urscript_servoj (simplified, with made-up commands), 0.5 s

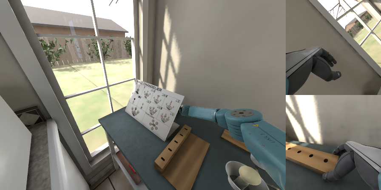R joints 88 46 -108 52 36 -29 138, 731 -497 21, 62 23 -75, 35 -94 0, 65, tips 15 4 124, 21 84 125, 4 84 125. L joints 154 43 -62 39 70 -88 -7, 535 472 700, 57 0 -82, -82 0 -57, 30, tips 16 -24 124, 21 -69 125, 4 -69 125. Torso joints 214. Base. Head -18 28. Camera 195 -29 534, 83 -28 -48, -31 -95 0
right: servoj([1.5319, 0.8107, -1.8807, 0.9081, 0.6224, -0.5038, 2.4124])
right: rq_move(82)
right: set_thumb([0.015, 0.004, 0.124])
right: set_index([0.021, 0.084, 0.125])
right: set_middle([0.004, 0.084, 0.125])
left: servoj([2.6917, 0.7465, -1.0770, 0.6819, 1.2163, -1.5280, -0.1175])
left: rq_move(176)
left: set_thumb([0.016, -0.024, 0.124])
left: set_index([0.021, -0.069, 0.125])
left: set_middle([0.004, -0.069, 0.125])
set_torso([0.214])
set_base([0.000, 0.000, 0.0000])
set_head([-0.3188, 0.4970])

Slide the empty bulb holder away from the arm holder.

right: servoj([1.5206, 0.7613, -1.8697, 0.8362, 0.6398, -0.4971, 2.4058])
right: rq_move(121)
right: set_thumb([0.017, 0.017, 0.124])
right: set_index([0.021, 0.077, 0.125])
right: set_middle([0.004, 0.080, 0.124])
left: servoj([2.6904, 0.7482, -1.0766, 0.6840, 1.2168, -1.5278, -0.1166])
left: set_thumb([0.016, -0.025, 0.124])
set_head([-0.3198, 0.4970])
